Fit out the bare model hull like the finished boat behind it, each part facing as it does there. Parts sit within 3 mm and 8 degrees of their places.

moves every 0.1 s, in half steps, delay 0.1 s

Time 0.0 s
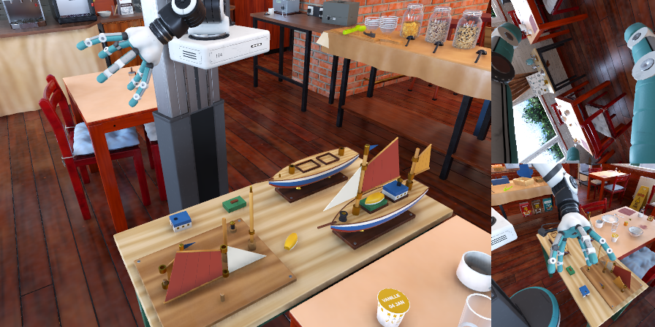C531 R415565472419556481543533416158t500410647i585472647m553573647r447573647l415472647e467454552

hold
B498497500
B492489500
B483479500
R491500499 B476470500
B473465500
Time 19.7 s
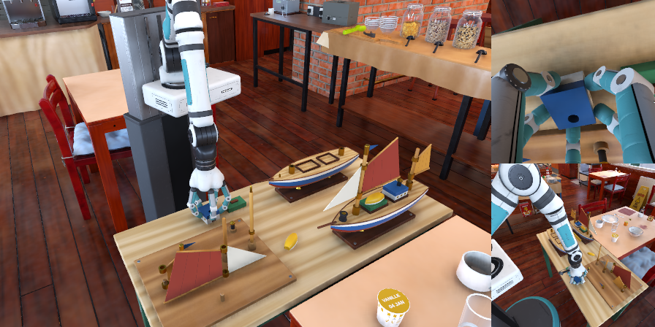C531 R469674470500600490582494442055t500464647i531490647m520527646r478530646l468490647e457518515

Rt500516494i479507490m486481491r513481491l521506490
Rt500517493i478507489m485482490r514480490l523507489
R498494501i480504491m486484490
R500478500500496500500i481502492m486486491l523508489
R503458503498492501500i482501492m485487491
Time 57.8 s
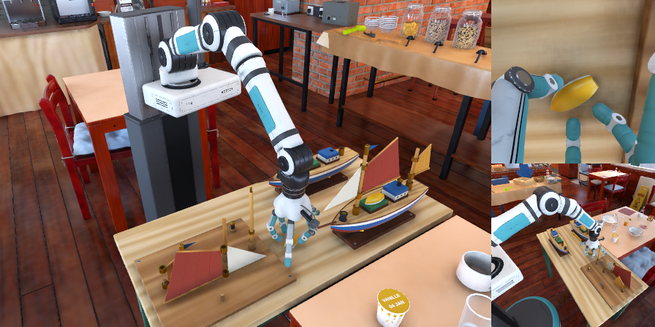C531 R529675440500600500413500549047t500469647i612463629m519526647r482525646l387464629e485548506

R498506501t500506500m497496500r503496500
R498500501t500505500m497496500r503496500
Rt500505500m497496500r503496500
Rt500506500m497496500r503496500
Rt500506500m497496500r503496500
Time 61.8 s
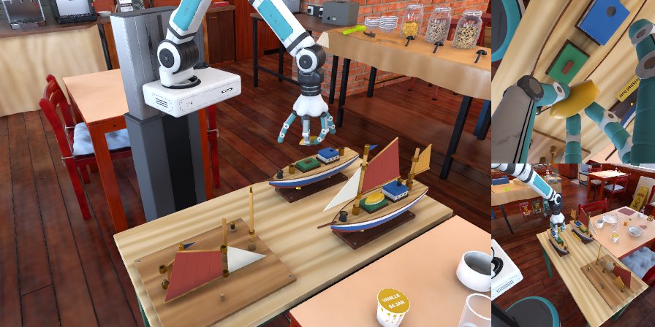C531 R550633505504600497525496403026t500480646i589471645m513518646r487518646l410471645e479505550

R501562508503460508500
R498552505501466504500
R497530503503480501500
hold
hold
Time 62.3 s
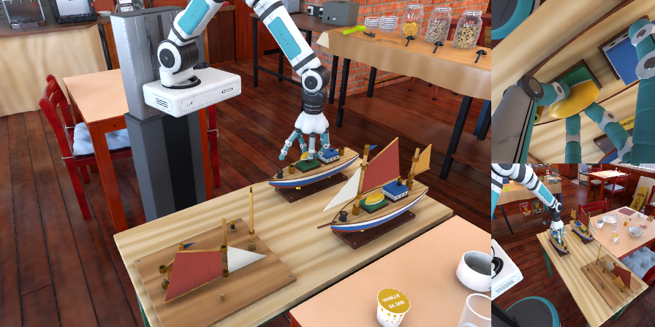C531 R551646508499600500552501415026t500480646i589471645m512518646r487517646l410471645e488512545

hold
R497498499
R497500497501502497500
R495502498502504495500
R492504496504504492500
R493504498504504492500
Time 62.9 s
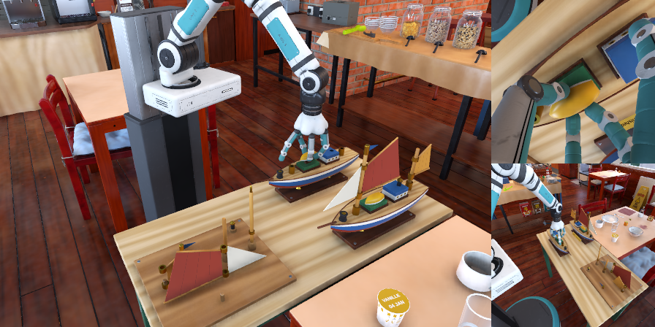C531 R551647507502600501550500414026t500480646i589471645m512518646r487517646l410471645e488512545

R495506498502502495500
R497508499
R498508501
R498508501
R498508501
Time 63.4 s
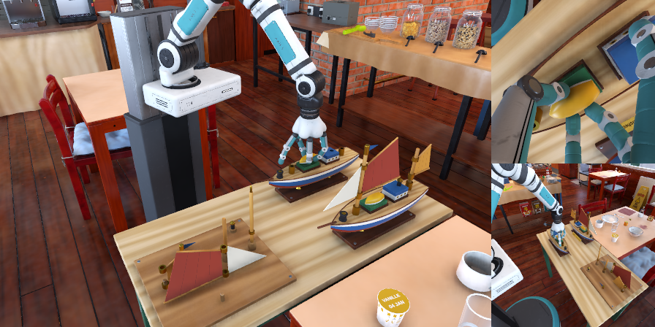C531 R550649507505600503549500413026t500480646i589471645m512518646r487517646l410471645e488513544

R498508501
hold
hold
hold
Rt500505498m499496499r501496499
Rt500499500m500499500r500499500
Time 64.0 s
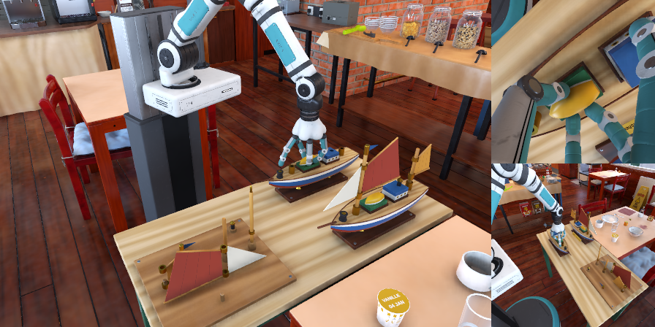C531 R550651507505600503549500413026t500480646i589471645m512518646r487517646l410471645e489513543

Rm500501500r500501500
Rm500501500r499501500
Rt500500499m501501499
Rt500499500i502500499m501501500r499501500l498500499
Rt500494500i503499499m503504500r497504500l497499499
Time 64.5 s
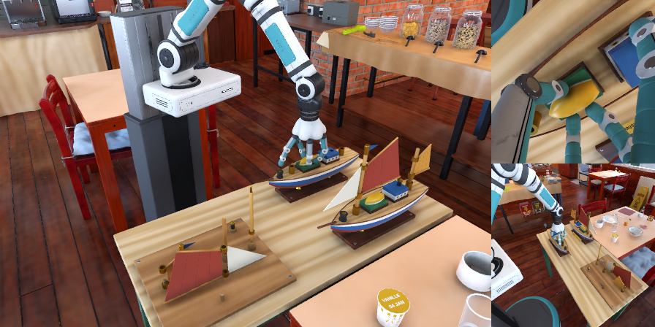C531 R550651507505600503549500413030t500478647i590471644m513519646r486519647l410471645e489513543

Rt500492500i514496492m504505500r496505500l487496493
Rt500494500i516495490l484495490
Ri514496491m502502500l486495490
Ri510497493l491497493
Ri507498494l493498494
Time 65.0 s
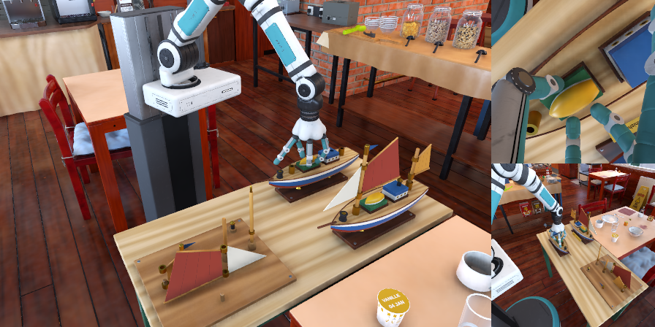C531 R550651507505600503549500413043t500470647i607465634m517524646r483524647l394465635e489513543

Rl496499496
Ri502499498l496499496
Ri502499498
hold
Ri503499497
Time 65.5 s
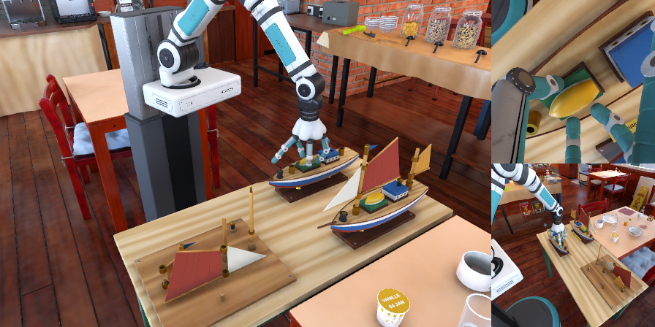C531 R550651507505600503549500413043t500470647i610464632m517524646r483524647l388464629e489513543

R497486499
R497466499
R490450491499504496500i503499497
R481446477495510493500
R467446457490514489500t500504500m499498501r502497500
R454446438482518485500t500505500m497495501r503496500
